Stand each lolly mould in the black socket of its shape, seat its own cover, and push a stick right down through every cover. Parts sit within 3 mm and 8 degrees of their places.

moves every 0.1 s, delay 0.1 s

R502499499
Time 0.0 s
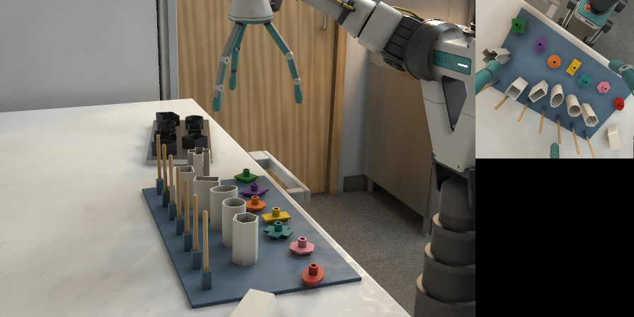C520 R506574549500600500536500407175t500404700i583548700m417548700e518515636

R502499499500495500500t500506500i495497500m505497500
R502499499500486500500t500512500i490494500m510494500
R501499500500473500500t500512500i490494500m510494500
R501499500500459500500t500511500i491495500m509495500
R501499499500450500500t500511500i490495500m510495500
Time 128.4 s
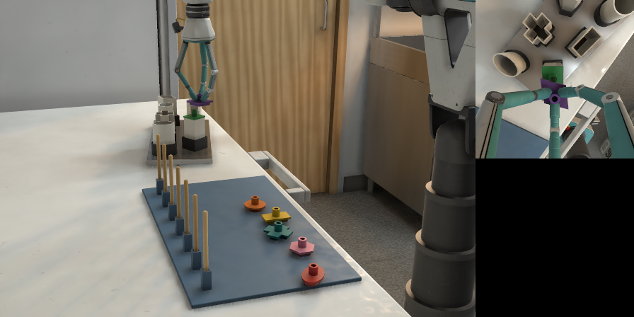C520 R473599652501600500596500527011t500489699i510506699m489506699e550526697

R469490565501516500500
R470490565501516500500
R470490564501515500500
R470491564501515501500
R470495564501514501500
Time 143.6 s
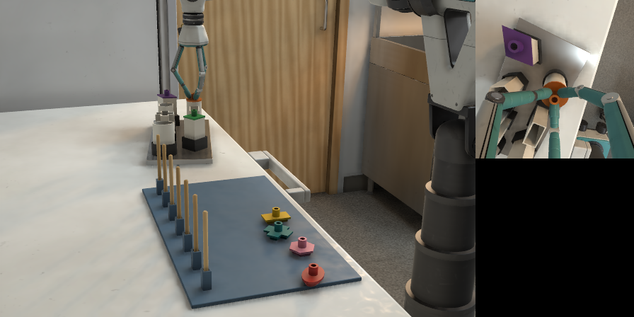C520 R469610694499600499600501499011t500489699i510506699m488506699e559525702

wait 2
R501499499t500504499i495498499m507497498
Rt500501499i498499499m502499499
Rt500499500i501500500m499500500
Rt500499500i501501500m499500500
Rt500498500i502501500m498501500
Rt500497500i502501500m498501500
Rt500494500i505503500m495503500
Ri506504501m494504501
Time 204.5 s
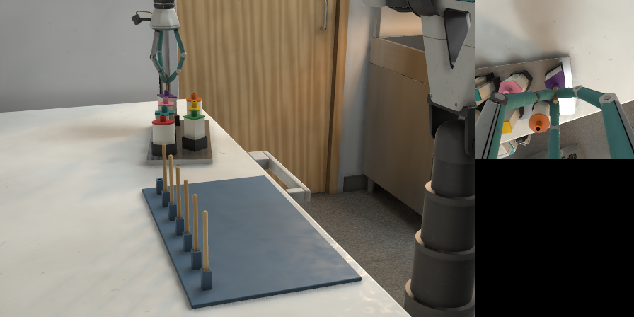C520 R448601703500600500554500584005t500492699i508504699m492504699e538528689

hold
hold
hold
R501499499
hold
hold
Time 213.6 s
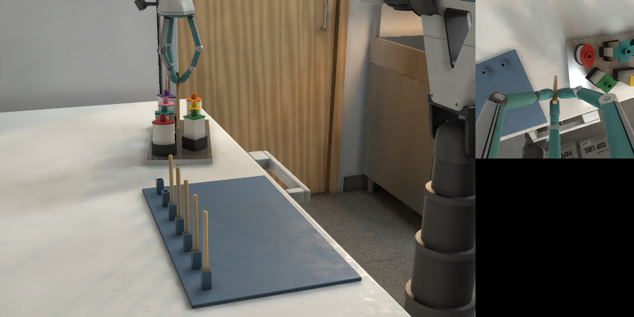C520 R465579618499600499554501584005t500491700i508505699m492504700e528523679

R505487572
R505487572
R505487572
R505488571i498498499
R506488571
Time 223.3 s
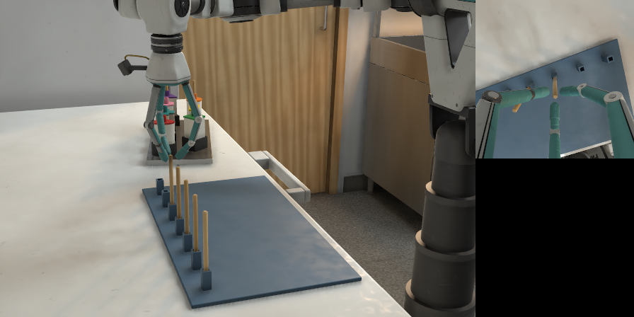C520 R468602541500600500554500584019t500484700i513508699m486508700e503535623

hold
hold
Rt500503500i498499500m503499500
R501499500t500505500i496498500m505497500
Rt500505500i496498500
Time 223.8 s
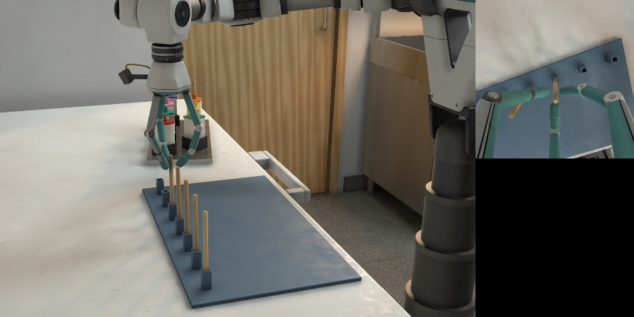C520 R468606541500600500554500584016t500486700i512507699m488507700e503537623

Rt500505500i496498500m504497500
Rt500505500i496498500m505497500
Rt500505500i496498500
Rt500502499i498499499m503499499
Ri497498498m503498498
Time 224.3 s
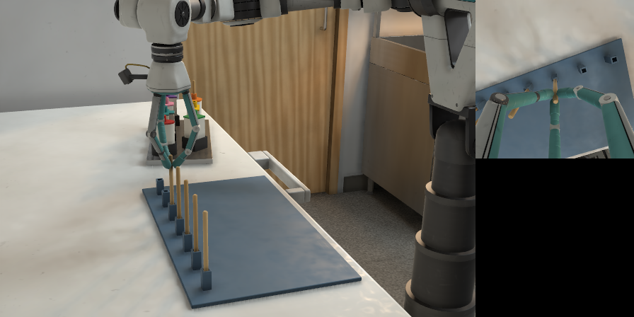C520 R468606541500600500554500584005t500492700i508505700m492505700e503537623

R502498500t500502499
R502489499
R502477500
R501464501
R500457506
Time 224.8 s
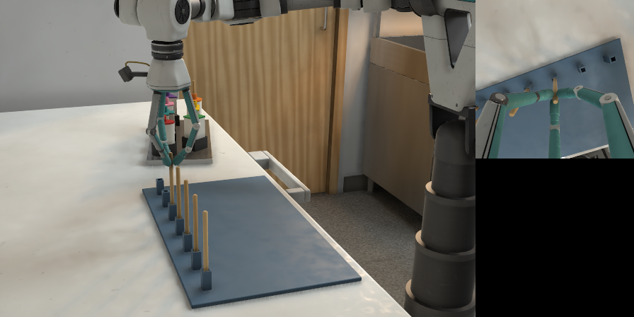C520 R468603542500600500554500584005t500492700i508505699m492504700e503536623

R499456520
R497459537
R495466554
R493474565
R492481570
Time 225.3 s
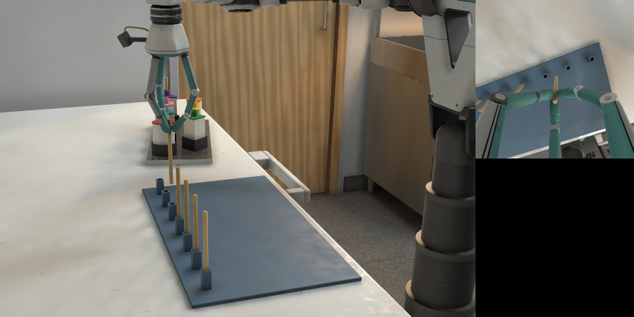C520 R466587553499600500554501584005t500492700i508505699m492504700e504528635

R492485573
R492487573
R492488574
R492488573
R492488574e525493547
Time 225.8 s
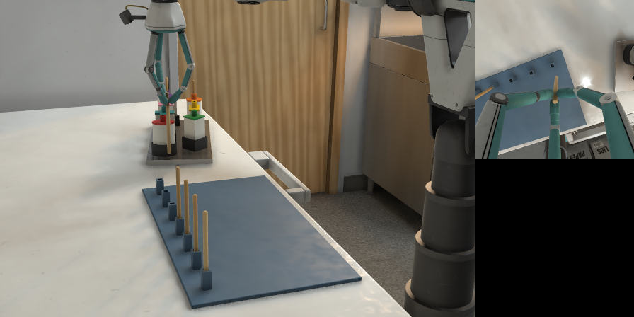C520 R463582579499600500554501584005t500492700i508505699m492504700e510527653

R493488574
R493488574
R493488574
R492488574
R492488574
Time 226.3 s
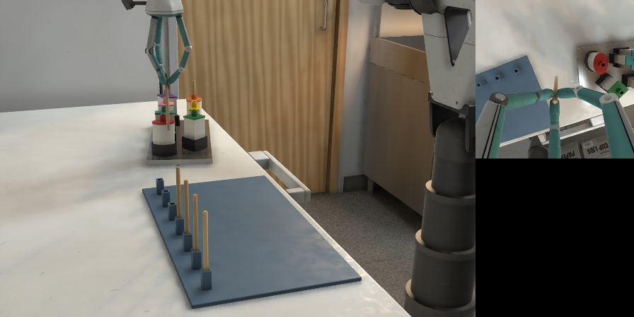C520 R459578609500600500554501584005t500492700i508505699m492504700e521524671

R492488573
R492488573
R492488574i498499500m503499499
R492488574501500500500
R492488574
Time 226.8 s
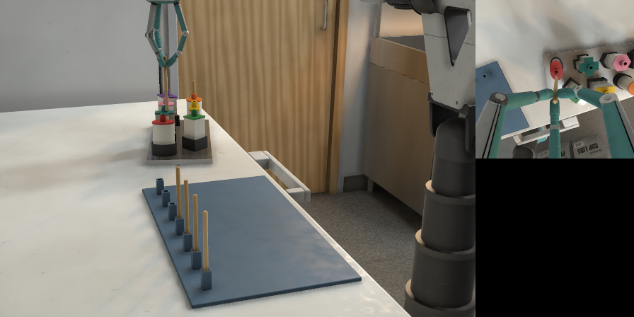C520 R455574638500600499554501584005t500492700i508505699m492504700e530523682

R493489574
R493491573
R493496571
R494503565
R496510550
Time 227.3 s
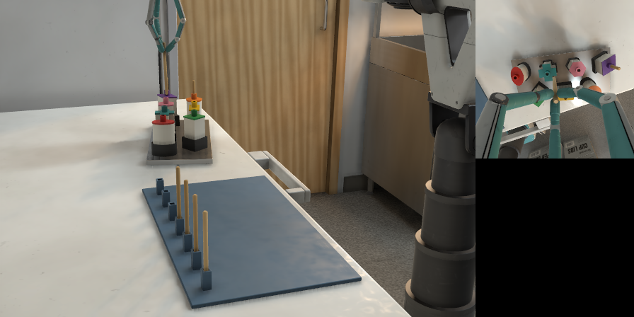C520 R451570667500600500554500584005t500492700i509505700m492505700e536521687

R498515533
R500512516
hold
hold
hold
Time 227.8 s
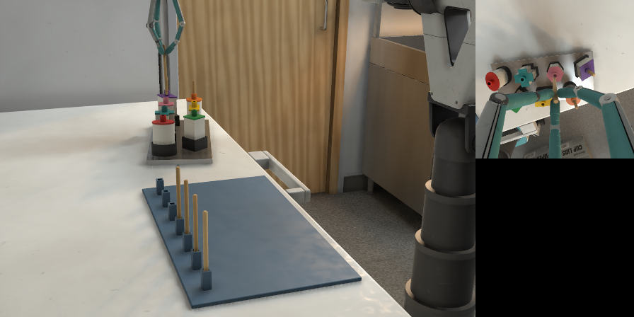C520 R450575681500600500554500584005t500492700i509505700m492505700e538522688

hold
R500500500
R499502501t500502499i497498498m502498499
R499504500
R500506500
R501507499
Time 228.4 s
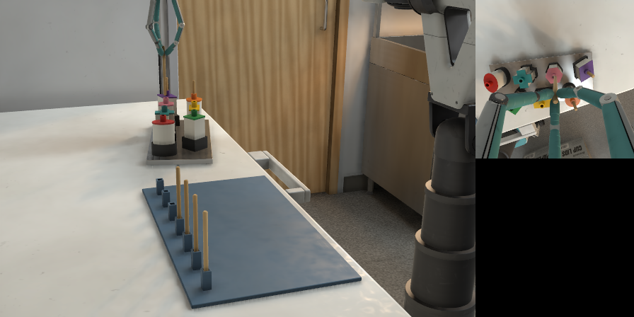C520 R449576682500600500554500584005t500492700i508505699m492504700e537522688

R502507499
hold
hold
hold
hold
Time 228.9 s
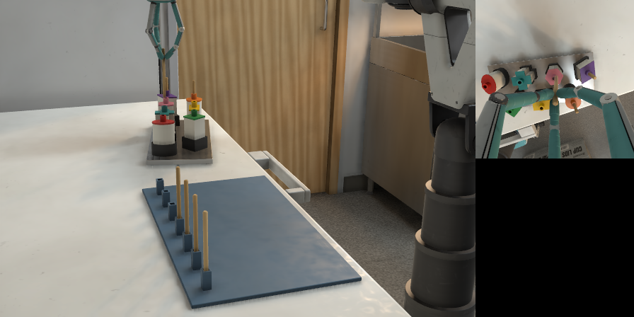C520 R449579681500600500554500584005t500492699i508505699m492504700e538523688

R502494499
R501490500
R501490499
hold
hold
R502497499i498499500m504500499
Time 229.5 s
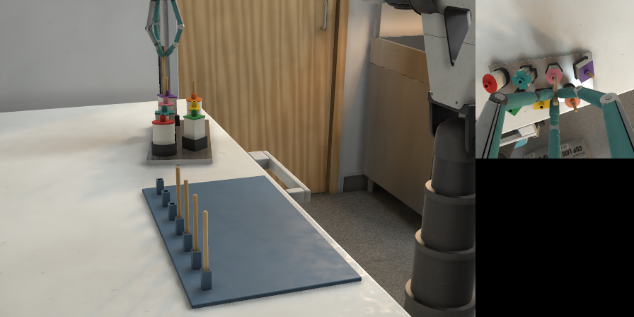C520 R449577682500600500554500584005t500492699i508505699m492504700e537522688

hold
hold
R505499496i496499499m503498499
R507501494
R507501494
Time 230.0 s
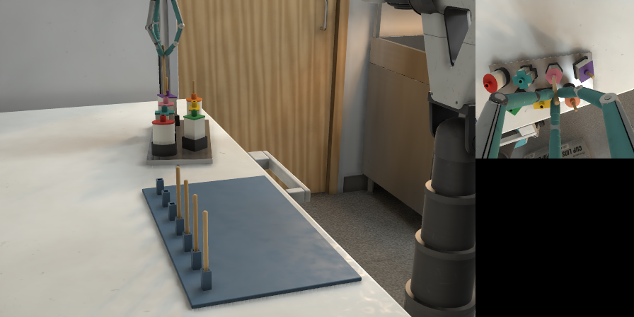C520 R449576681500600500554500584005t500492699i509505700m492505700e537522688

R505500496i497499499
R503499498499500500500
Rt500501500
hold
hold
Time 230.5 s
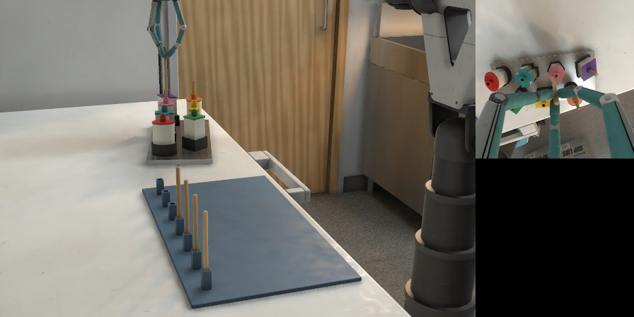C520 R450577680500600500554500584005t500492699i509505700m492505700e538523689

R500499502
R498499504m504499499
hold
hold
Rm503499499
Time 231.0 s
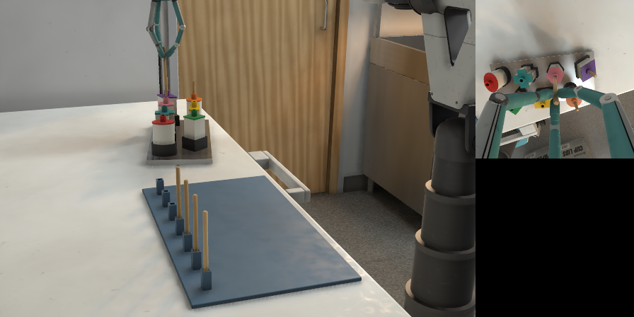C520 R450577681500600499554501584005t500492700i509505700m492505700e538523688

R502498500
hold
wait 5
R502500498
R502503498
R502505498
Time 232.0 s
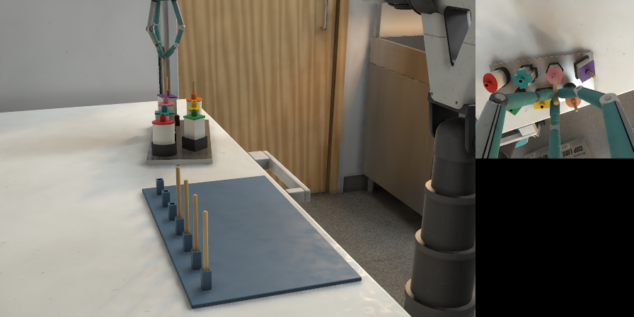C520 R450578681500600499554501584005t500492700i509505700m492505700e538523689

R502507498
R502505499
hold
hold
hold
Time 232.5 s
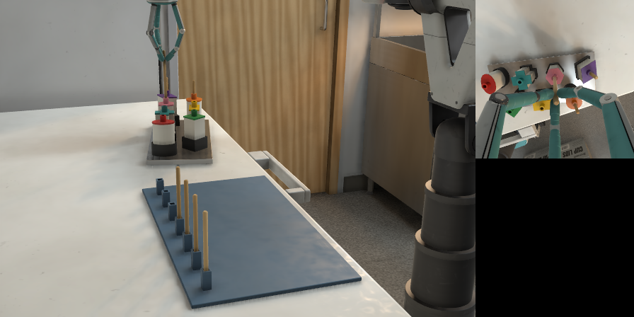C520 R450580681500600500554500584005t500492700i509505700m492505700e538523689

hold
R502509498501500501500
R503521497502500501500
R503535496
R503543496502500501500
R502547497
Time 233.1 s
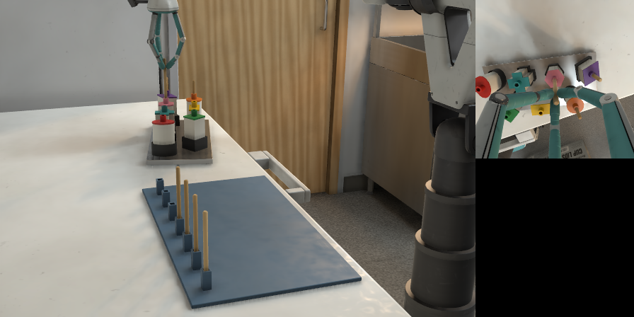C520 R450587681499600501554499584005t500492700i509505700m492505700e539525690

R502546498
R502538499
R502528500
R502516500
hold
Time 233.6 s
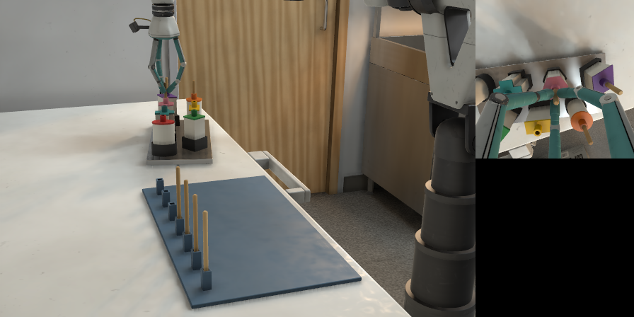C520 R450603681499600502554499584005t500492700i509505700m492505700e540529690

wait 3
Rm502499499
Rt500501500i499500500m501500500
Rt500499500i501500500m499500500
Rt500498500i501501500m499501500
Rt500498500i502501500m498501500
Rt500497500i502501500m498501500
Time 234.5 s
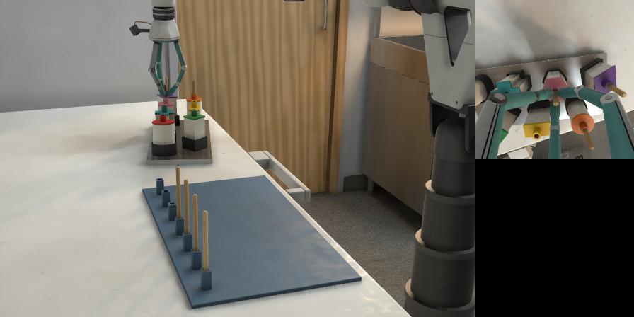C520 R450604681499600502554499584009t500490700i510506700m491506700e540529690

Rt500494500i505503500m495503500
Ri503501500m496502500
hold
hold
R502496499
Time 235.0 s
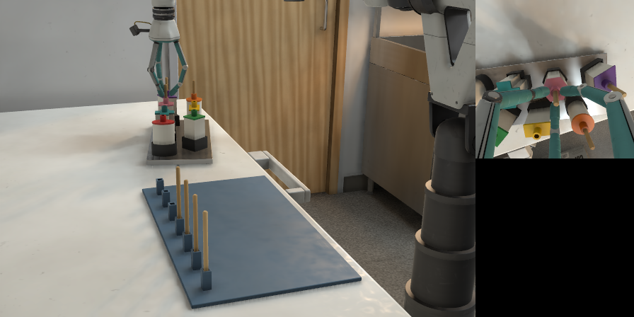C520 R450604681499600502554499584019t500484700i514508700m486508700e540529690

R502487499
R502476497
R503466493
R504462485
R506467468e494492497
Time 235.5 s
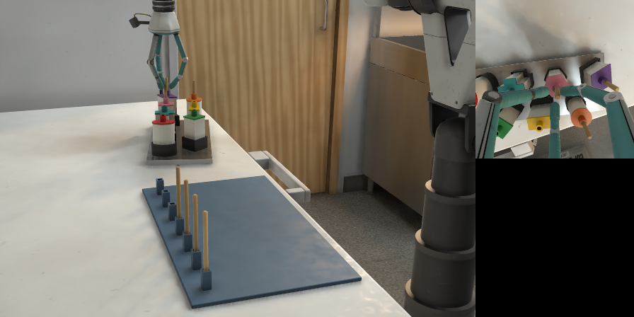C520 R450598680498600502554499584019t500484700i514508700m486508700e541528691

R508474450
R511483436
R513490429500500499500
R513495426
R513497424
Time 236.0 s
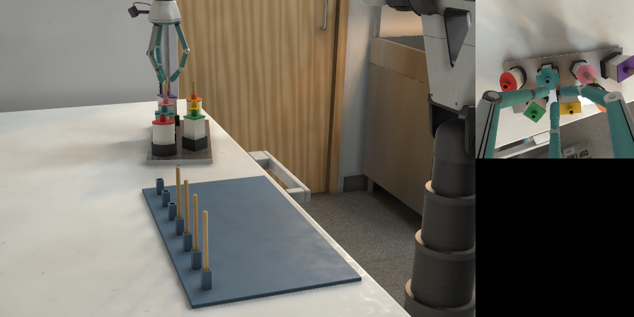C520 R453590656498600502554499584019t500484700i514508700m486508700e537526688

R513498424
R513498424
R513498425499500500500e477501478
R513498425
R513498425
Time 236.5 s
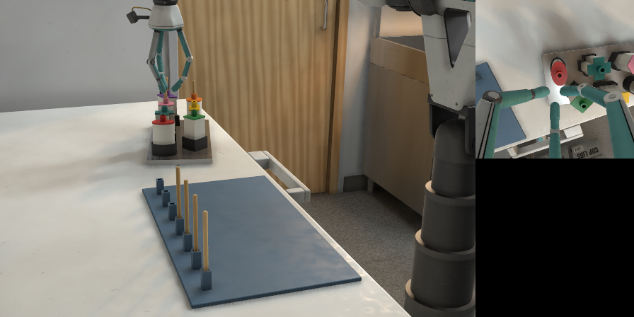C520 R457590630499600502554499584019t500484700i514508700m486508700e530527682

R513498425
R513498425499500499500
R513498425
R513498425
R513499425499500500500
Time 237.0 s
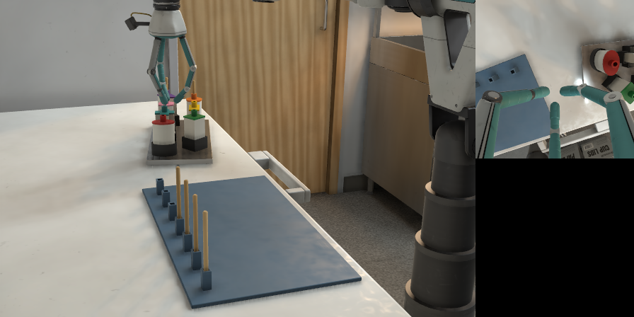C520 R462589600500600501554499584019t500484700i514508700m486508700e519528669

R513499425
R513498425
R513498425
R512498425
R513498425499500500500
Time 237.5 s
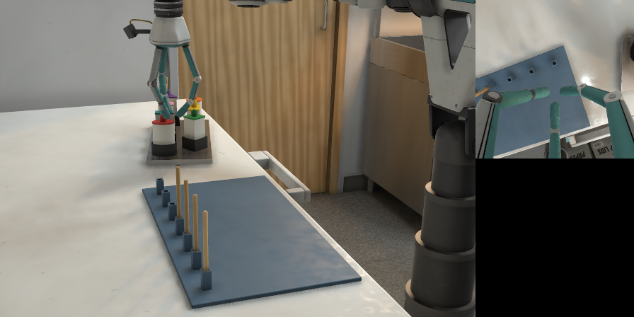C520 R466589568500600501554499584019t500484700i514508700m486508700e507529645

R513499425
R513499425
R513501425
R512505428
R512509434
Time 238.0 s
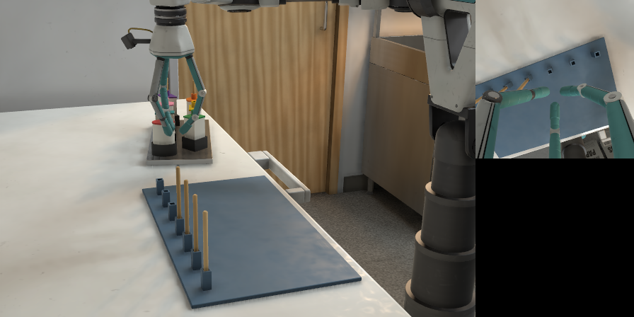C520 R470589542500600500554500584019t500484700i514508700m486508700e503529626

R509514450
R507516466
R504513482
hold
hold
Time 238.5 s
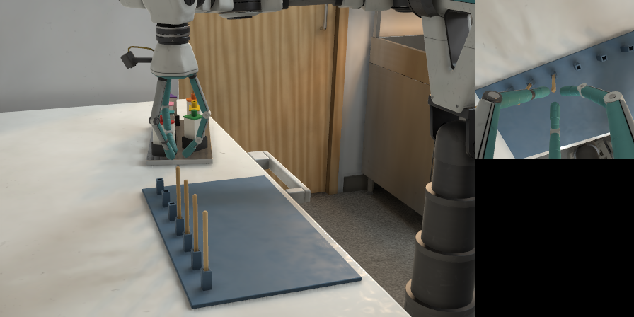C520 R472595525500600500554500584019t500484700i514508700m486508700e502531609

hold
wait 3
R502505500
R503511500
R503519500
R502523499
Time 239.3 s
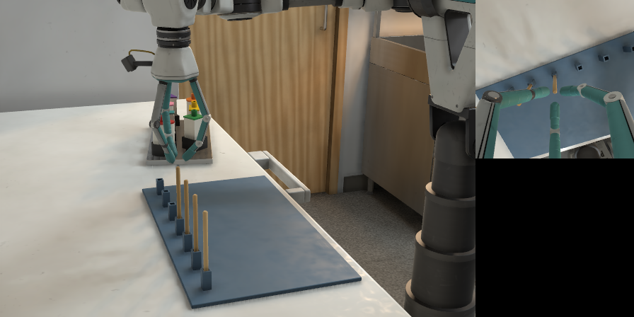C520 R473597525500600500554500584019t500484700i514508700m486508700e502533609

R502523499
R502519499
R502512499
hold
hold
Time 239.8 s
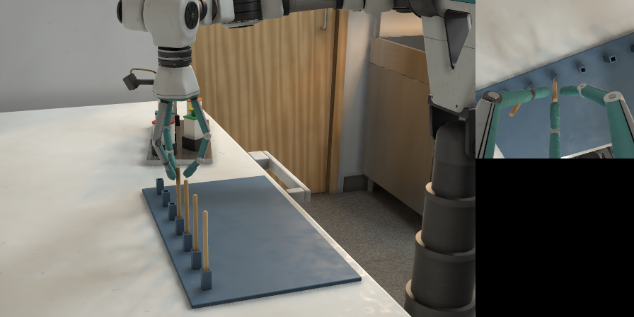C520 R473605525500600500554500584019t500484700i514508700m486508700e503536609

Rt500504500i497498500m503498500
Rt500506500i495497500m505497500
Rt500506500m505497500
Rt500506500i495497500m505497500
Rt500506500i495497500m505497500
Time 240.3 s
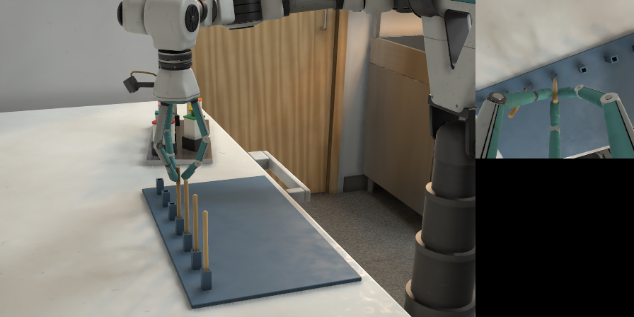C520 R473606525500600500554500584008t500490700i509505700m491505700e503536609

Rt500502499i499499499m502499499
R501497500t500502498i497498498m504498498
R501489500
R501479500m503498499
R502467501
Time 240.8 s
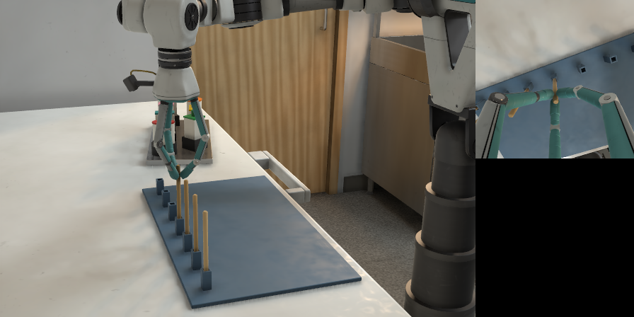C520 R473603525500600500554500584005t500492699i508505700m492505700e502535609

R502460505
R501458519
R500462535
R500468552
R500475563
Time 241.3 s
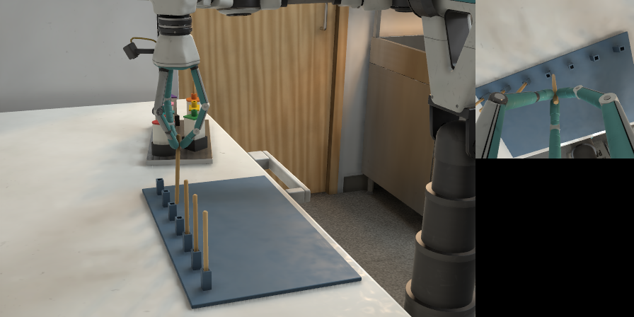C520 R473589534499600500554501584005t500492699i508505700m492505700e502529618

R501482569
R501486571
R501488571e515493564
R501488571e518494562
R501488571
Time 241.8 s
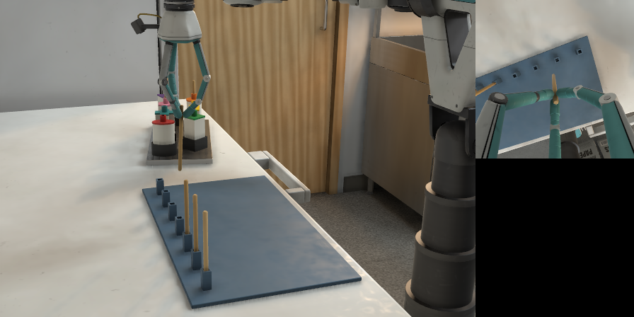C520 R472584559499600499554501584005t500492699i508505700m492505700e505527638

R501488571
R500489572
R500489571
R501489572
R501488571
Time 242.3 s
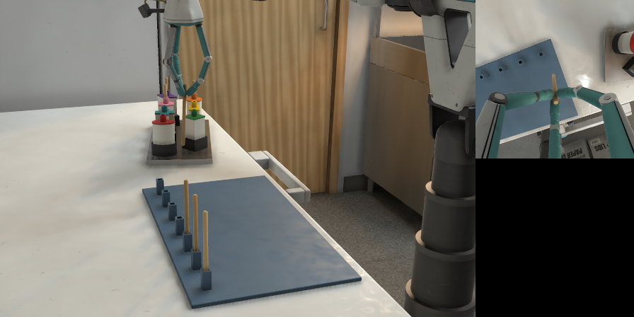C520 R472579590499600499554501584005t500492699i508505700m492505700e517525665

R501488572
R501488571
R500489572
R500488571
R500488572
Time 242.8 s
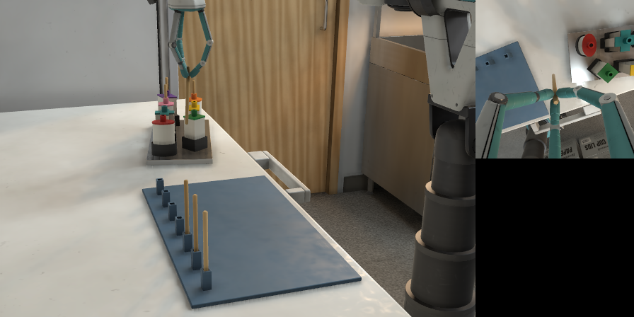C520 R471575619500600499554501584005t500492699i508505700m492505700e530524682

R501488571
R501489571
R501489571
R501489572
R501491572
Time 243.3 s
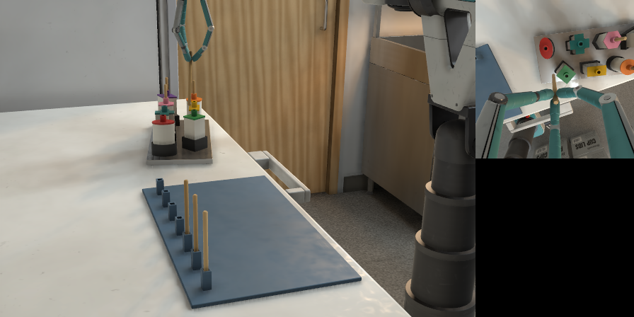C520 R471572644500600499554501584005t500492699i508505700m492505700e541523691

R501497569
R501503562501500500500
R501510547
R501514530
R501512515
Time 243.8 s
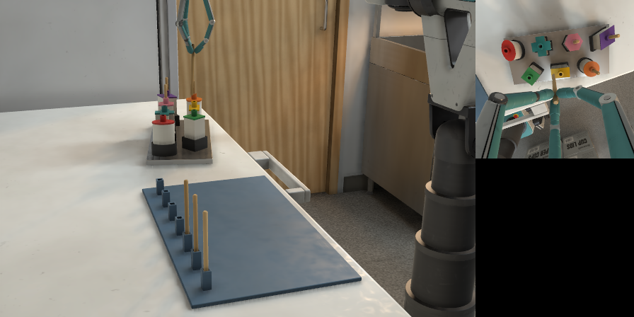C520 R471572669500600500554500584005t500492699i508505700m492505700e551523698

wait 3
R502499499
hold
R502499499
R504500500
R506501501
